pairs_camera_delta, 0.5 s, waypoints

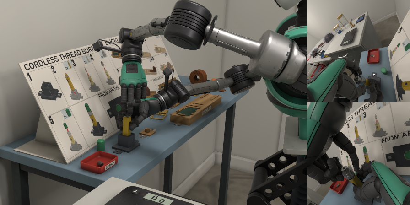R -80 70 1290, -31 67 -68, -94 -12 31, 14, tips 14 32 124, 23 62 125, 5 61 125, -10 43 56, -22 42 51. L -80 18 1271, -4 95 31, -10 -31 95, 32, tips 15 -24 124, 23 -70 126, 7 -70 125, -10 -40 66, -21 -39 60. Camera 530, 3 -95 -31

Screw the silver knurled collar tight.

R: position x=+1 y=+0 z=+0 rotation rx=+0.1 ry=+0.0 rz=-0.1 grip=-14 thumb thumb_x=+2 thumb_y=+27 thumb_z=-11 index index_x=-3 index_y=-18 index_z=-7 middle middle_x=+0 middle_y=-15 middle_z=-8 ring ring_x=+0 ring_y=+0 ring_z=+0 little little_x=+1 little_y=-1 little_z=+1 | L: position x=+2 y=+0 z=-1 rotation rx=+0.0 ry=+1.4 rz=+0.1 grip=-10 thumb thumb_x=+0 thumb_y=-5 thumb_z=+0 index index_x=+0 index_y=+6 index_z=+0 middle middle_x=+0 middle_y=+5 middle_z=+0 ring ring_x=+0 ring_y=+0 ring_z=-1 little little_x=+0 little_y=+0 little_z=+0
